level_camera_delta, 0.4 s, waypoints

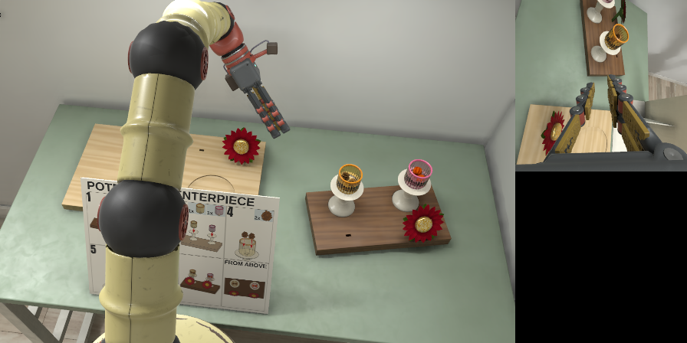R 65 905 795, 52 75 -41, 2 -49 -87, 23. Base. Camera 1135, 2 81 59, 100 -2 0

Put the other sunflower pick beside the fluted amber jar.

R364567569501506497500 B500500500
